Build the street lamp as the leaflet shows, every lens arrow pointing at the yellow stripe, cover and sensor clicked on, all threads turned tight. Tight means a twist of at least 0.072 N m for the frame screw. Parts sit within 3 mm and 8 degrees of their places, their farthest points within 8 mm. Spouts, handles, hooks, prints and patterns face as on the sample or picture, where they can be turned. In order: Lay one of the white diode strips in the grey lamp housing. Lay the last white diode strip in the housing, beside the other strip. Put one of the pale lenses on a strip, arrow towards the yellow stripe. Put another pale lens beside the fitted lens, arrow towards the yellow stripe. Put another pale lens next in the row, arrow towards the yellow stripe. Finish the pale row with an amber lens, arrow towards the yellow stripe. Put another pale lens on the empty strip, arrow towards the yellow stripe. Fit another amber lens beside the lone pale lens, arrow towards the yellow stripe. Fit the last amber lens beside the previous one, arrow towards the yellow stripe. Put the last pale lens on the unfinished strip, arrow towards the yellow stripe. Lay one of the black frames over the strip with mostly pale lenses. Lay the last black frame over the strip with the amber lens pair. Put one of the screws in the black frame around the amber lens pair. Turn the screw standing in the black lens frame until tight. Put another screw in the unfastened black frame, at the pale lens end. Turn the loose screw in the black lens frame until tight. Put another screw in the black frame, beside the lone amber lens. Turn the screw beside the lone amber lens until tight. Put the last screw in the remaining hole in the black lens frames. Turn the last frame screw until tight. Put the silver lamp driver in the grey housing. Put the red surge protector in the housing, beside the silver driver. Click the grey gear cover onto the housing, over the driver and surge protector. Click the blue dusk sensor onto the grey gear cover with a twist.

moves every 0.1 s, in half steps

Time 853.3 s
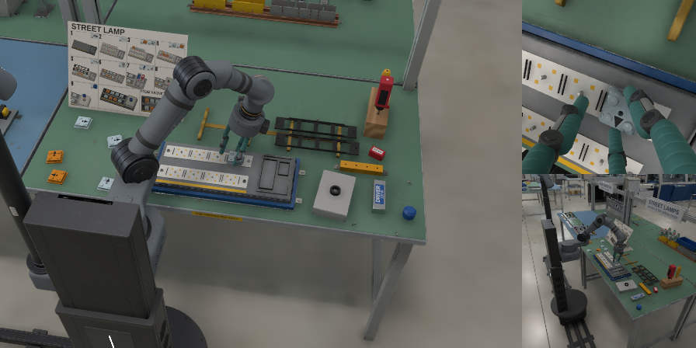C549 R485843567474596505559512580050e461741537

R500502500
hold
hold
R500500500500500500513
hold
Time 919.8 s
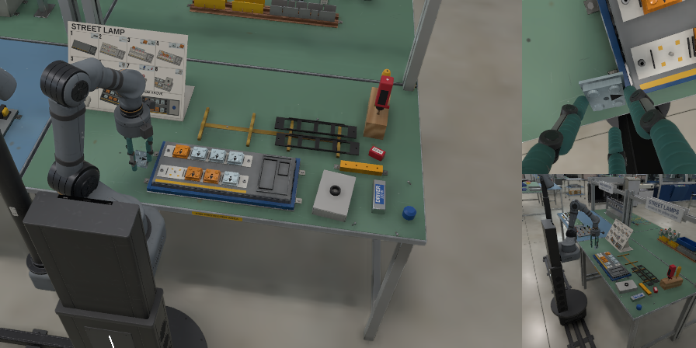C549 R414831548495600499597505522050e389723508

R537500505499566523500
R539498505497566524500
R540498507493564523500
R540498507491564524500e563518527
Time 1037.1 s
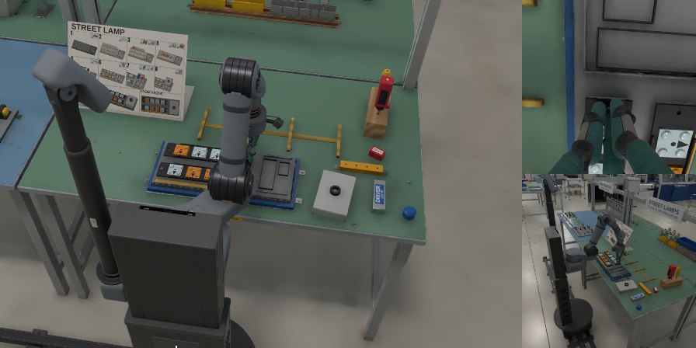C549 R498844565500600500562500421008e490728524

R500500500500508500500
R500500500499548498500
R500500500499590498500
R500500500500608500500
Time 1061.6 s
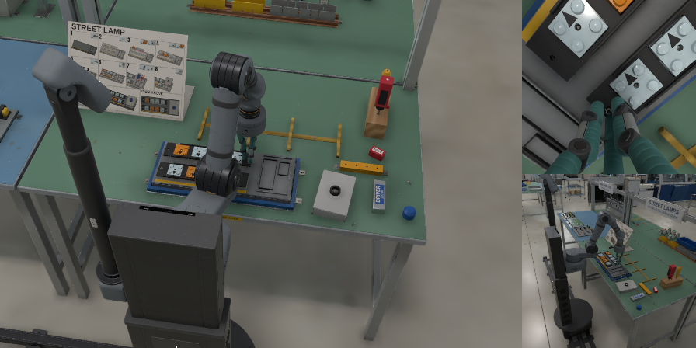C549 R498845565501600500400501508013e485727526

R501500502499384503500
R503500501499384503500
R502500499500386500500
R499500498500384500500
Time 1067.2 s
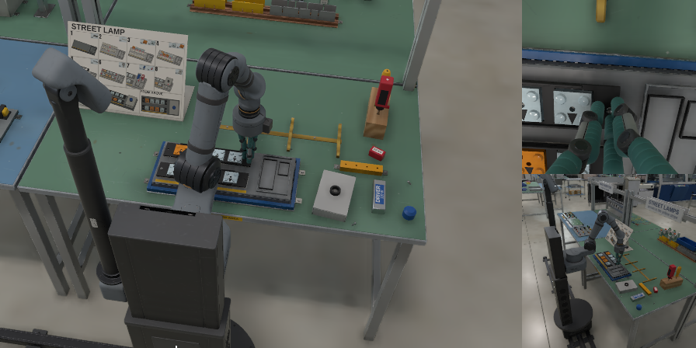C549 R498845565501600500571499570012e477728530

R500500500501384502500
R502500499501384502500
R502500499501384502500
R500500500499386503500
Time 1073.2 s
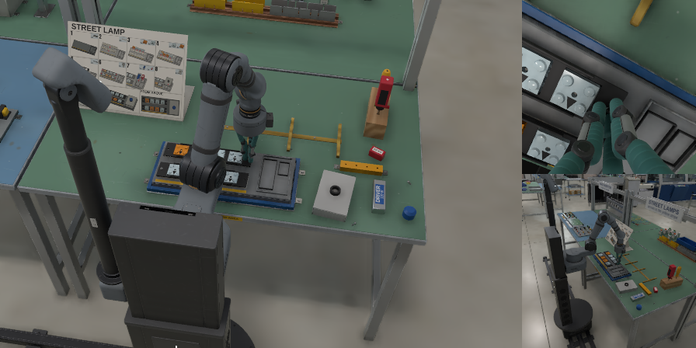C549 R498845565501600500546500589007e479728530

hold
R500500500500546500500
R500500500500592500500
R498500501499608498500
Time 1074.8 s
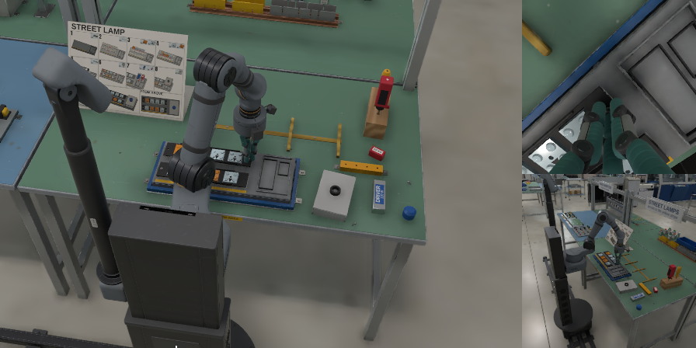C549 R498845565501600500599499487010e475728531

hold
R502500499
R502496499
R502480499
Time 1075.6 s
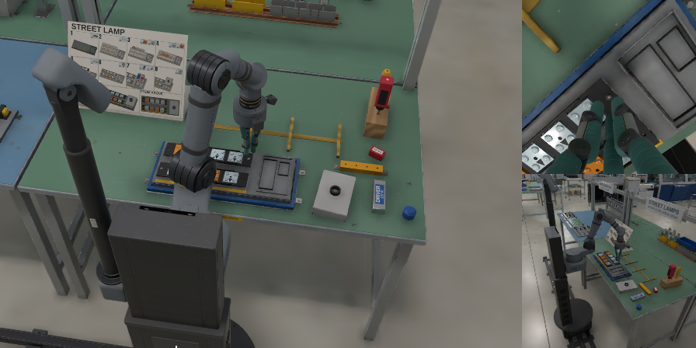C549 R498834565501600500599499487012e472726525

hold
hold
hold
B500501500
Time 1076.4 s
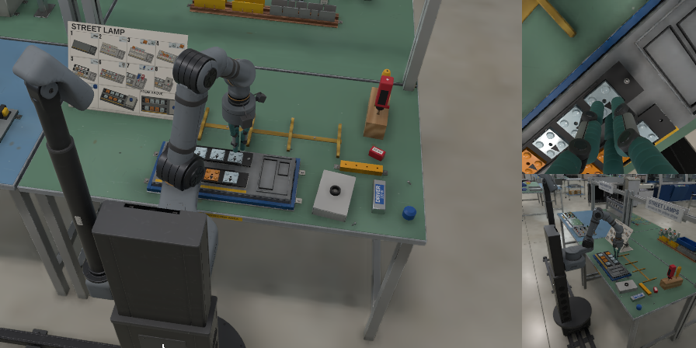C549 R486834567500600500599500487012e463726526

B500552500
B500548500
B500537501
B500521501
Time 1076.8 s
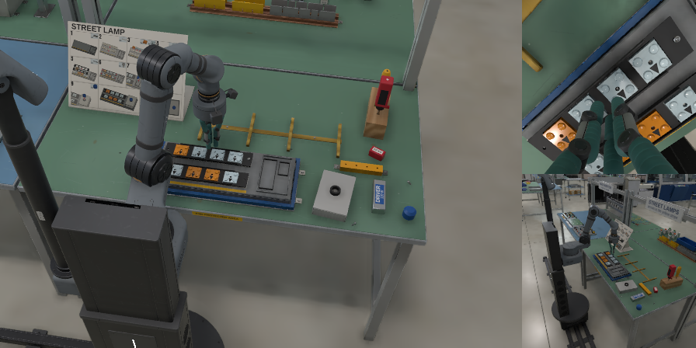C549 R467834570501600500599499488012e442726529

hold
hold
hold
hold
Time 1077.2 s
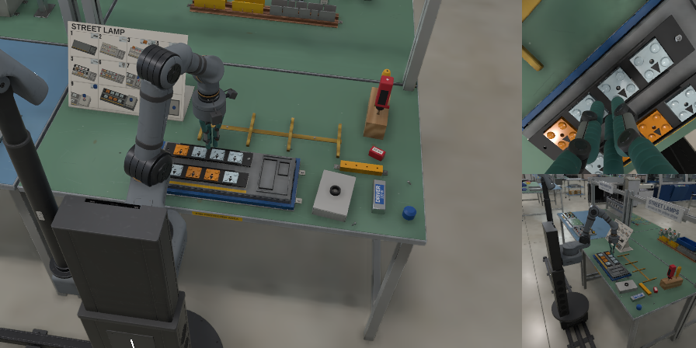C549 R467834569500600500599500487012e441726529

hold
hold
hold
R505478496
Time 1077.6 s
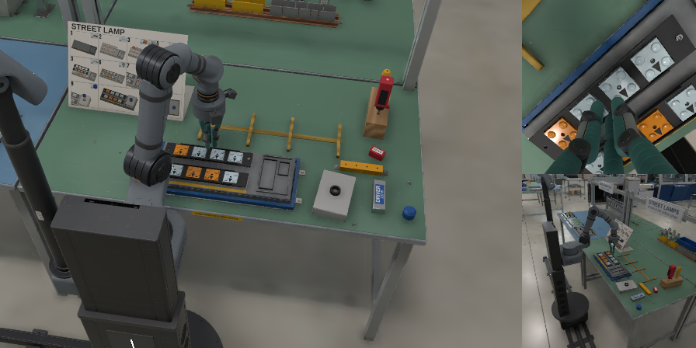C549 R467833569500600500599500488012e441726529

R516460491500498500518
R549470474500492500500
R582490460500488500500
R598498453501486502500
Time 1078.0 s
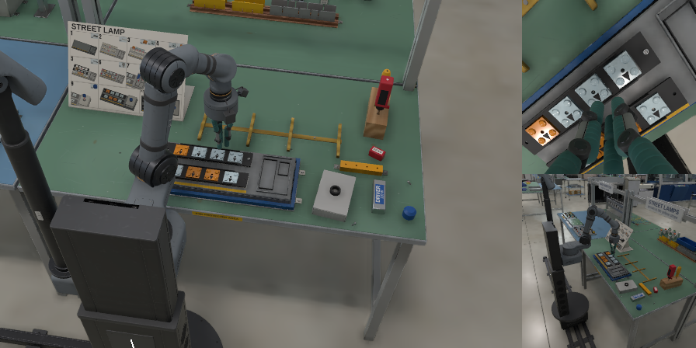C549 R480828563501600500600499494012e444725524

R600500450501484502500
R598500451500484500500
R596500451500484500500
R598500451500486500500
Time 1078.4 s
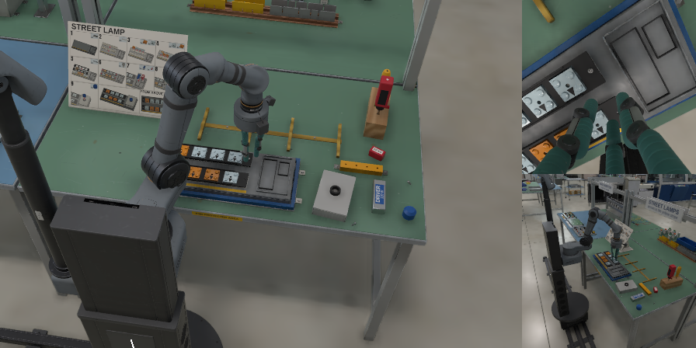C549 R501828552499600500600501506030e458725521

R598500451499486498500
R598500451499484498500
R598500453499484498500
R598500453500486500500
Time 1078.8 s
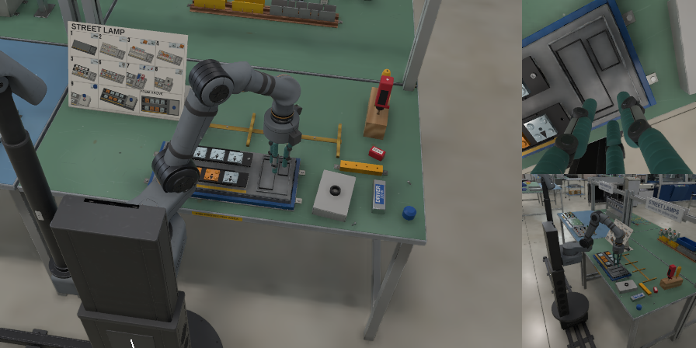C549 R523828542500600500598500517030e473728518

R598500451500486500500
R598500451499484498500
R598500451501484497500
R598500453502486499500
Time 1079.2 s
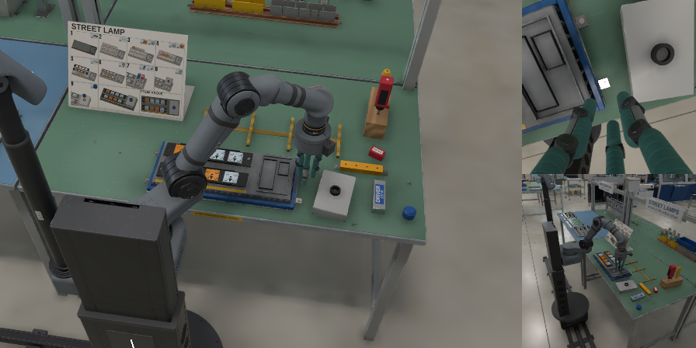C549 R544828531499600500596501529030e490733513

R600500450502486499500
R600502450501484497500
R598502453501484497500
R598502453499486498500
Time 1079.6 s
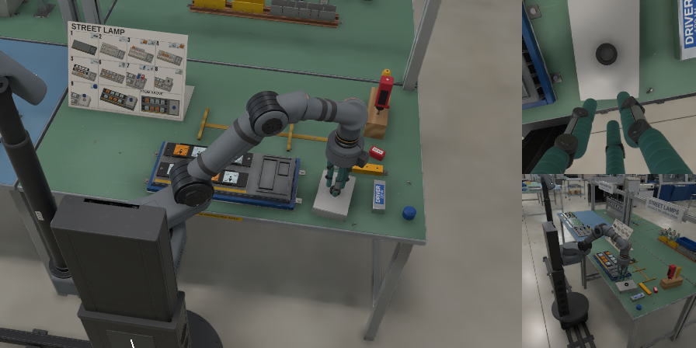C549 R566828520499600500592501540030e508742507

R597508453499486498500
R578524461501488497500
R557542474501492497500
R532554488501496497500
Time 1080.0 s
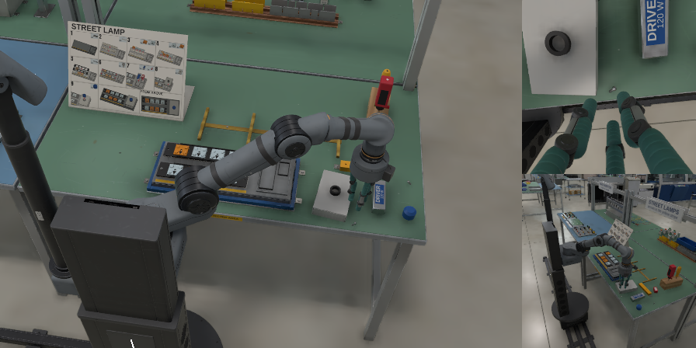C549 R580833513499600500589501546030e523755501

R516562497
R504558501
R501550502
R500528500
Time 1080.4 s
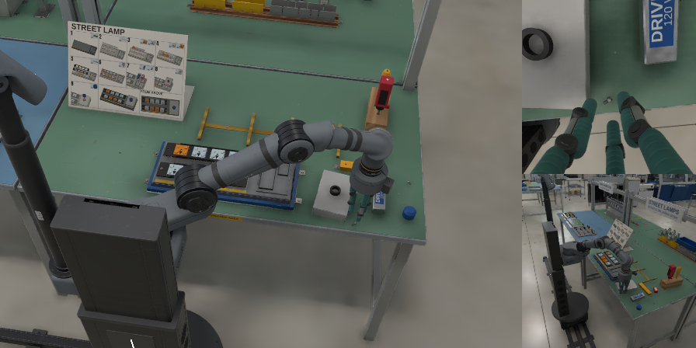C549 R582847512499600500588500547030e525760501

hold
hold
hold
R504502501500500500491
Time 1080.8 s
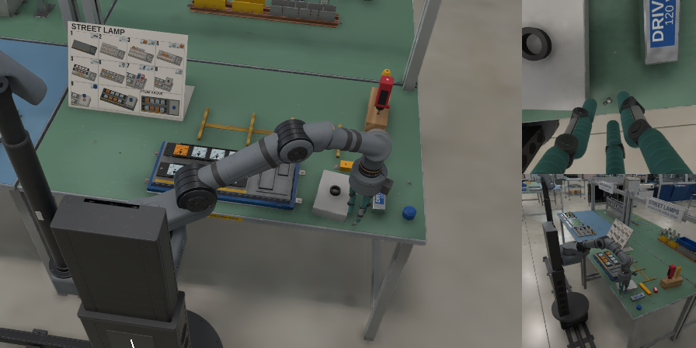C549 R582847512500600500588500547030e525760501

R509502501
R511504501
R510506499500502500500
R506514500
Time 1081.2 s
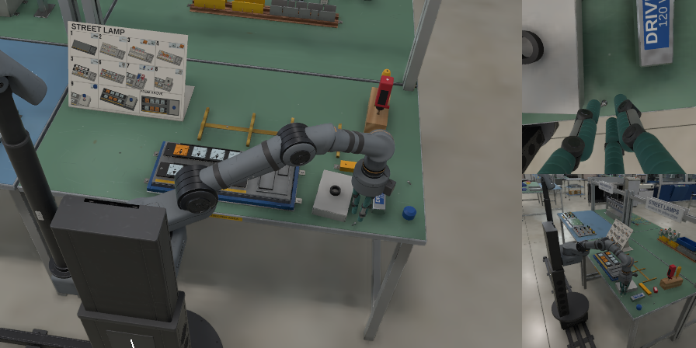C549 R584848512500600500589500546021e527763501

R502524499
R502528499
R500528500
R500518500
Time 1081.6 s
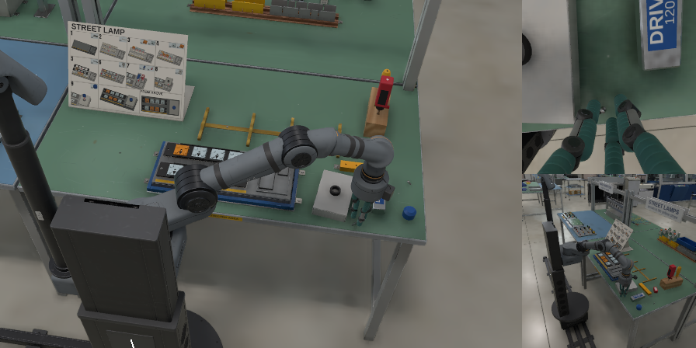C549 R584854512500600500589500546021e528765501

hold
hold
hold
R500504500
R500510500
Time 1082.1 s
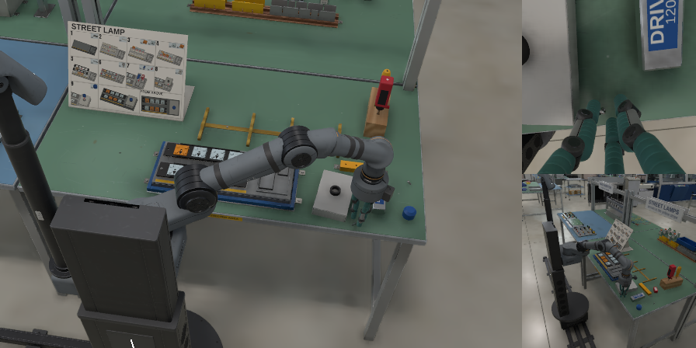C549 R584854512500600500589500546021e528766501

R500512500
R500510500
R500510500
R500508500
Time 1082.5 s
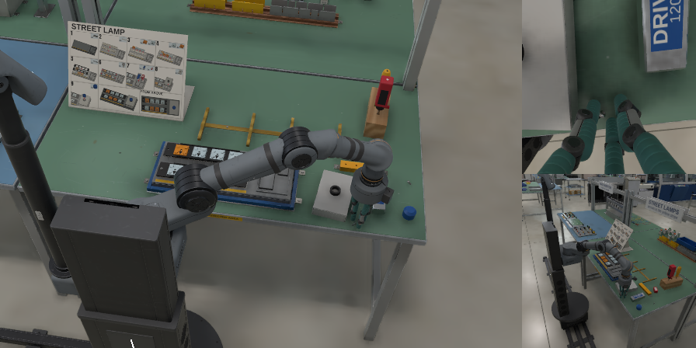C549 R584857512500600500589500546021e528767501

R500506500
R500506500
R500506500
R500500500
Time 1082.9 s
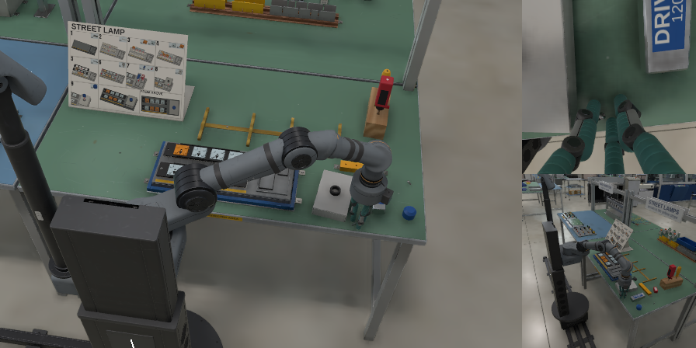C549 R584858512500600500589500546021e528767502

hold
hold
hold
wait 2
R497498499500500500486
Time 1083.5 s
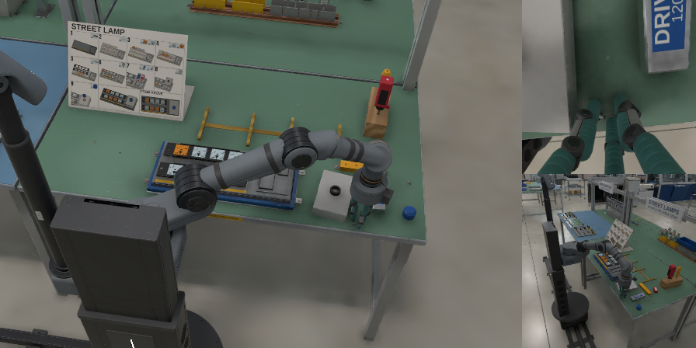C549 R584858512500600500589500546021e528767502

R496498499
hold
hold
R499500498
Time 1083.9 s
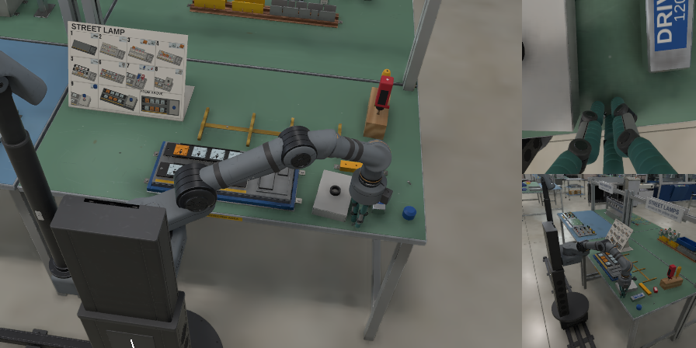C549 R583857512500600500589500546011e528766502

hold
hold
R500496500500500500504
R500478500
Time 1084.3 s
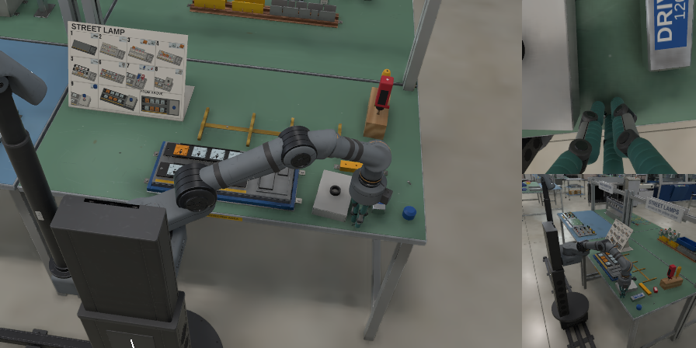C549 R583857512500600500589500546011e528766502

R500454500
R496430501499494498500
R487420504499486498500
R467432514498468494500
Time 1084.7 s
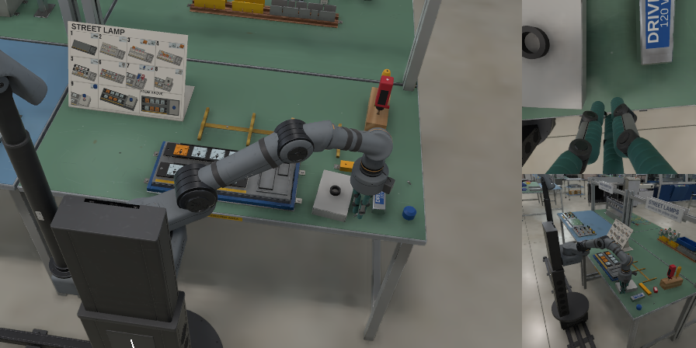C549 R582843512502600500586498550011e524758501

R448452522495448489500
R437474526491436486500
R433490527490430486500
R432500525488430489500
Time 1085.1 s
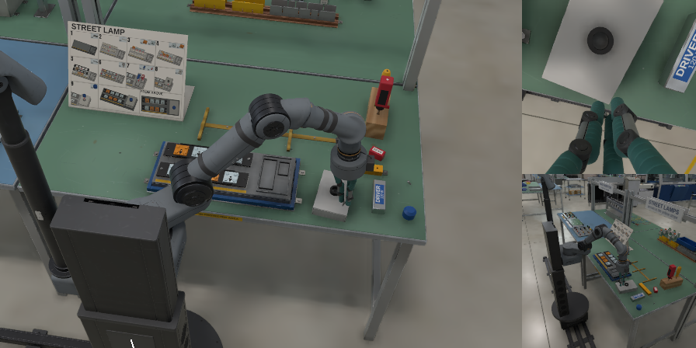C549 R570836518513599498555494583011e507741506

R432502525486432490500
R433502527484432488500
R433500527482432489500
R435500526480432489500
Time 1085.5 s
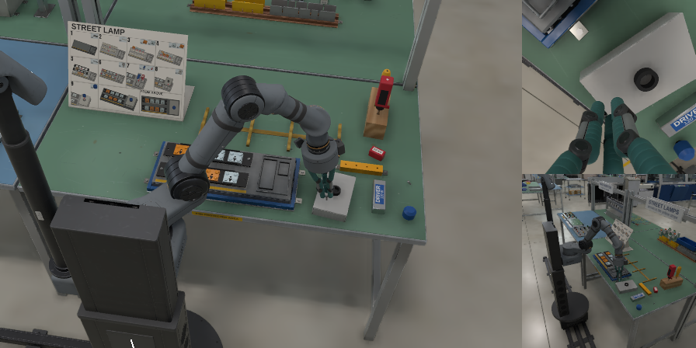C549 R556837523524597496506502600011e491732510

R434500525477434488500
R434500525476434489500
R433500527474434489500
R435500526472436490500
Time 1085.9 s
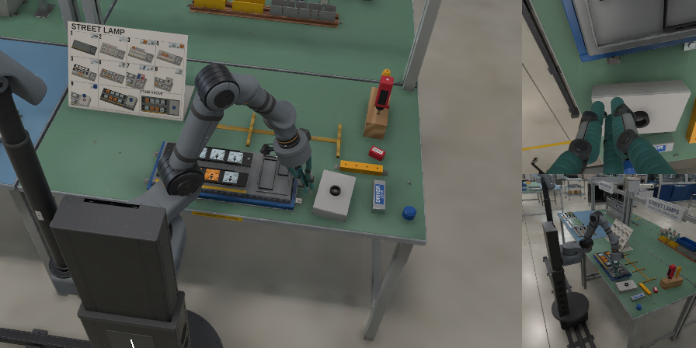C549 R541836529536593495458521588011e475727514

R437500526470438490500
R437498526467438489500
R437498526467438487500
R435498528465438488500
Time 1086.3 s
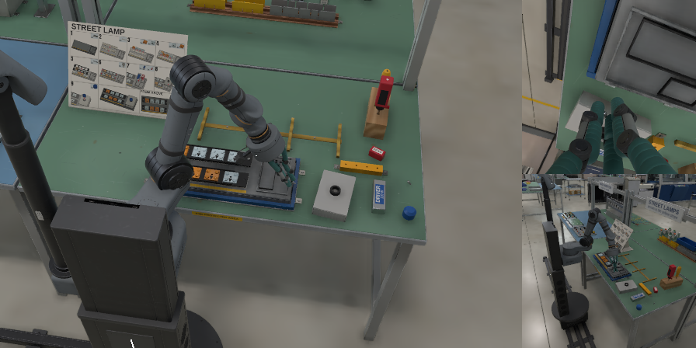C549 R527836535547588494426543552011e460725519

R437498528461440489500
R437498528459442490500e437504532
R437500528457442490500e432508536
R433498527455444491500e433510533
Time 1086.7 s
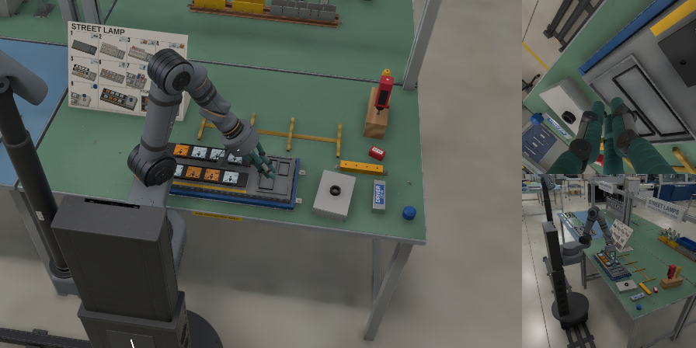C549 R512836541557582492418557500011e446726526

R433498527455446491500e434510531
R435498528453446491500e436514530
R435498528451446490500e439516532
R434498529451448490500e436518530
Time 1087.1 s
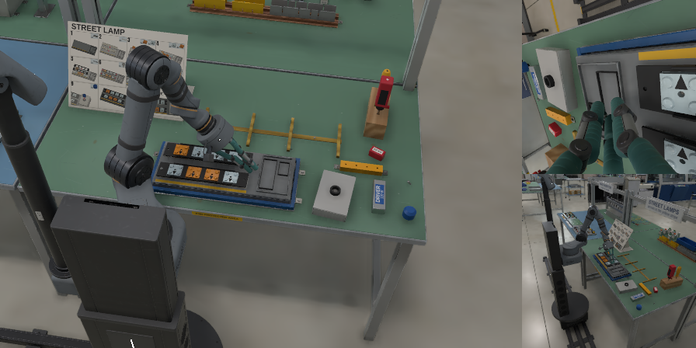C549 R498836547567574490433553448011e432729532

R434498529449452491500e434522529
R433498527447454491500e435524528
R433498527445454492500e438524530
R435498528445454492500
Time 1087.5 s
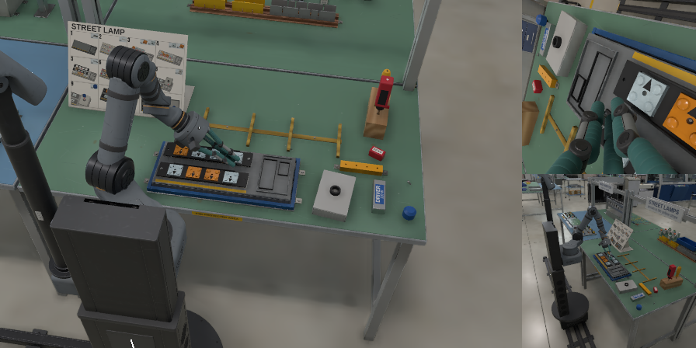C549 R483835553575565489462529412011e418734538

R435500528443456492500
R434500529441460493500
R434498529441462493500
R434498529439462494500
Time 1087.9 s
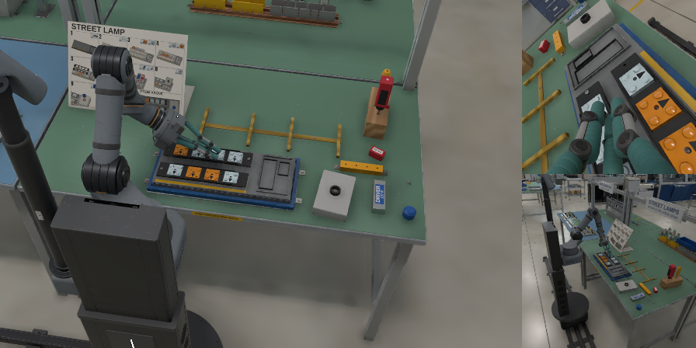C549 R469835559583555488493488401011e406739547

R435498526437464494500
R435500526437466494500
R434500529436466495500
R434498529435468493500
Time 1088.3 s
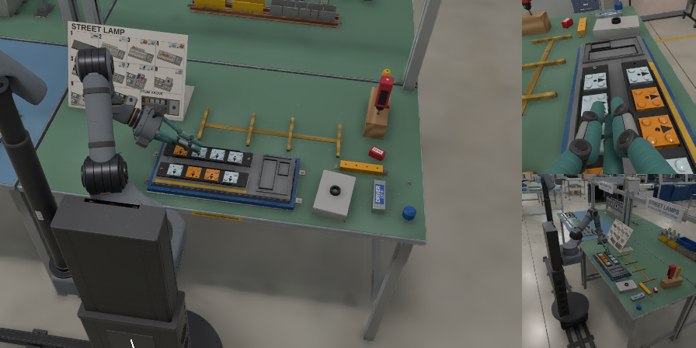C549 R454835565589544487516444419011e392747553

R435498526433472493500
R435498526433474493500
R435500528433476493500
R435506528433478493500
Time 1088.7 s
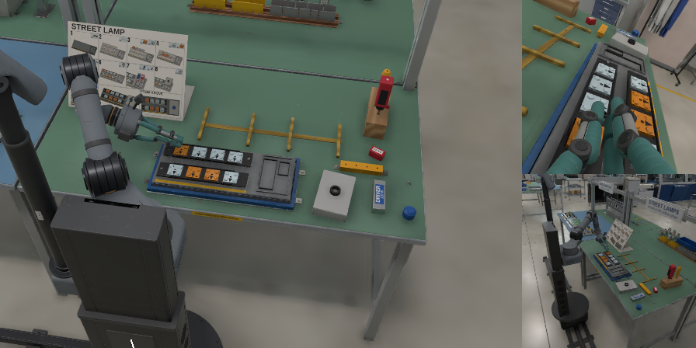C549 R439834571594533486525412460011e380756558

R441514527437480494500
R460528519455486497500
R478536509475492499500
R493526504
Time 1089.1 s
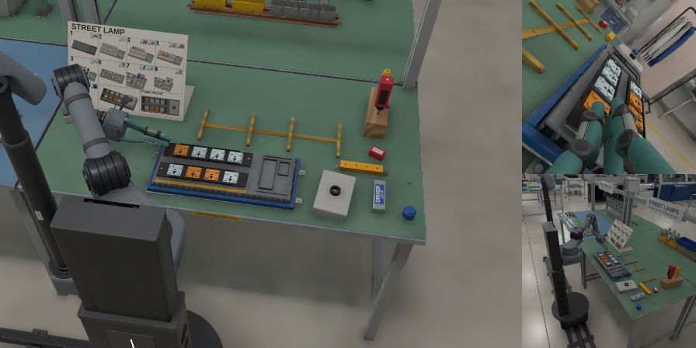C549 R430839575596524486524403495011e371769561

R501508502496498501500
hold
R500500500
hold
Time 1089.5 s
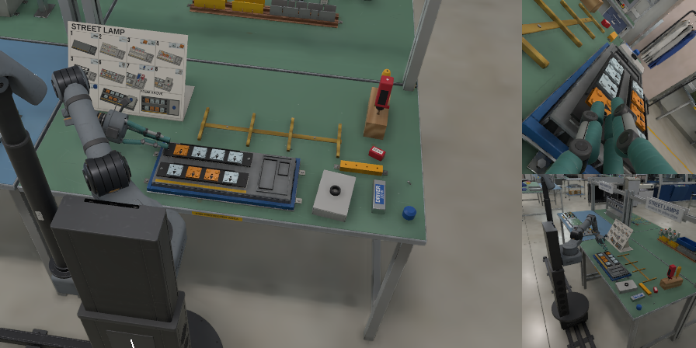C549 R430841575596525486525403497011e371769561

hold
hold
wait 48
R500502500
R500506500
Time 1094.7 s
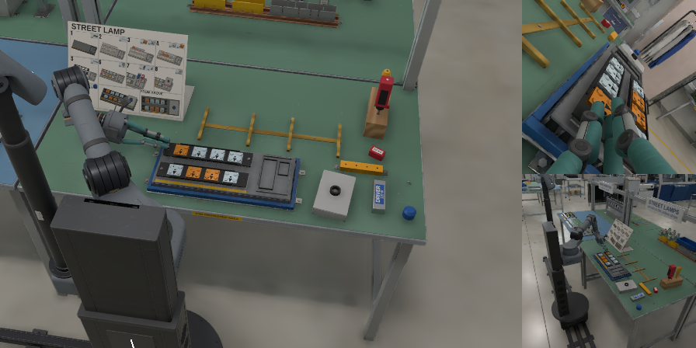C549 R430841575596525486525403497011e371770561

R500506500
R500506500
R499506498
R500506500
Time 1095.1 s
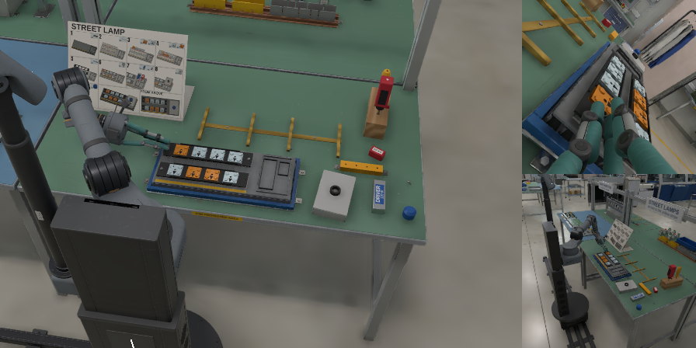C549 R430842575596525486524403497011e371771562

R498506501
R500504500
R500504500
R499506498
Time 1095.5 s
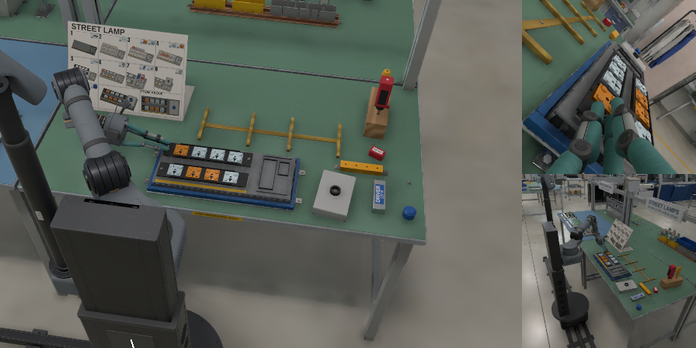C549 R430843575596525486525403497011e371772562

hold
hold
R500500500
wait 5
R500500500500500500510
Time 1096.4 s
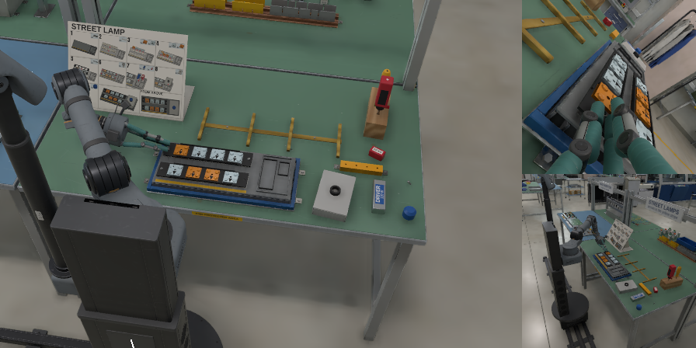C549 R430844575596525486525403497011e371772562

R500500500500500500504
hold
hold
R498500501500500500504
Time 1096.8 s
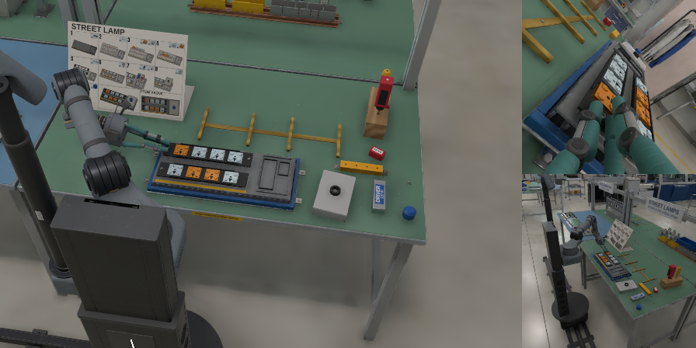C549 R430844575596525486525403497015e371772562

R490494501
R482488502503500501500
R485476500504502507500
R496468499507502517511
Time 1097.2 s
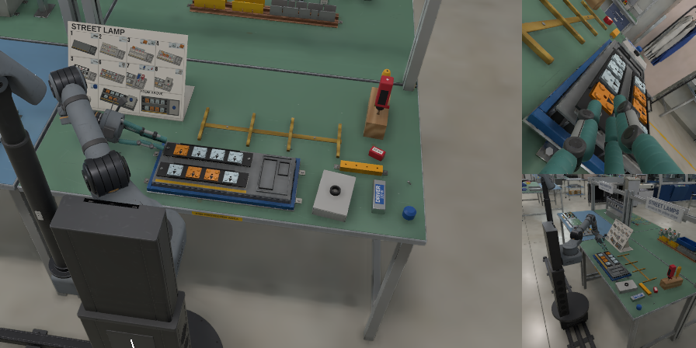C549 R427840575595529486528404495020e370769560

R508474500516506539500
R511486496527510561500
R515494495531514572500
R513496494529516575500e607388414
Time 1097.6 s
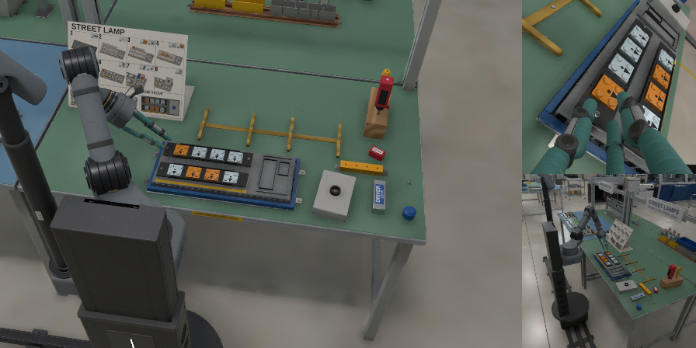C549 R429837574571570489566429474030e385743549

R510498497526520576500
R504496499524522576500
R504498501520522578500
R505502503516520572500
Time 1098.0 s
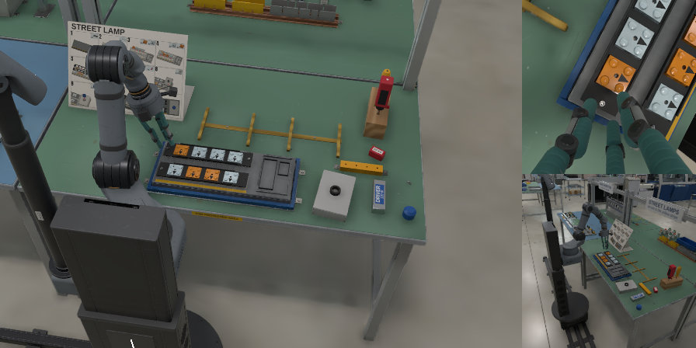C549 R430836574521598496586479454030e409727532

R504512505512516553500
R503520503506510534500e559498507
R498516501503504516500e536500510
hold
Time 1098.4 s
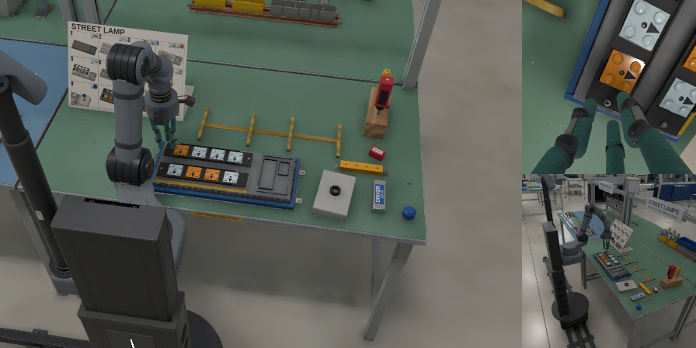C549 R431839574500600500585500448030e422726531

hold
R500500500
R503502501500500500483
R503508501
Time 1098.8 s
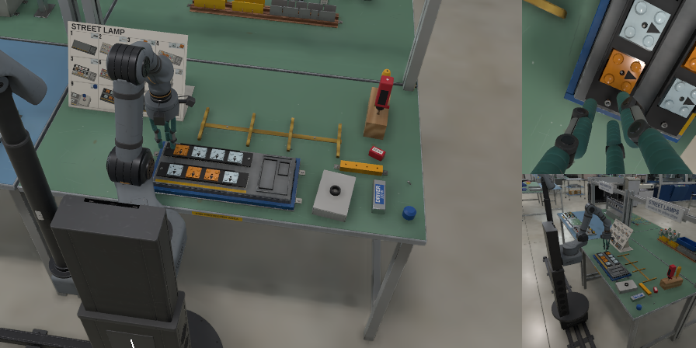C549 R431839574500600501585500448029e422726531

R501512502
R501514502
R501514502
R501514502
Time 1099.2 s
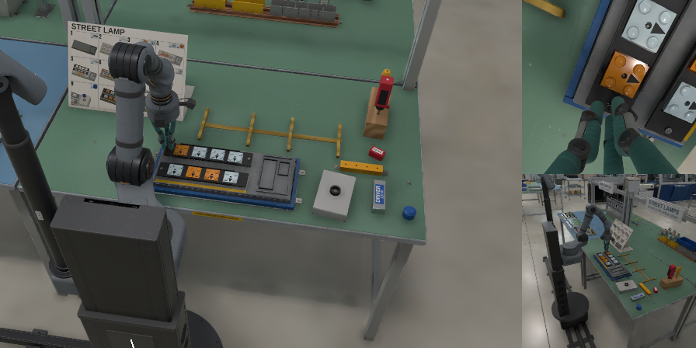C549 R432843575500600500585500448013e422727533

R500512500
R500508500
hold
hold
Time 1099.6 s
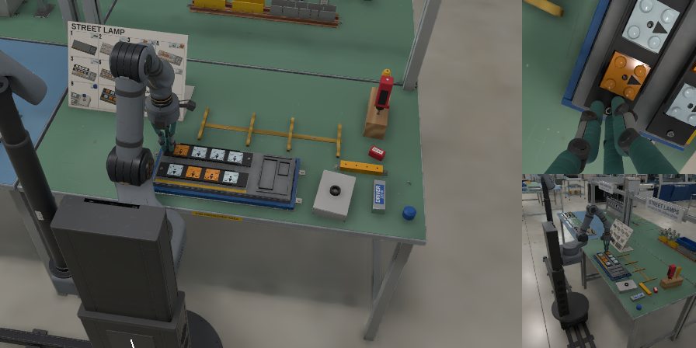C549 R432844575500600500585500448013e423727535

R500500500500500500487
hold
hold
hold
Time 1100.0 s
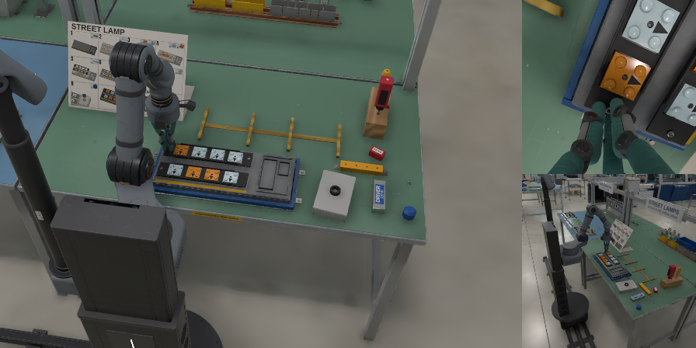C549 R432844575500600500585500448008e423727535

hold
hold
hold
R500498500499530498500
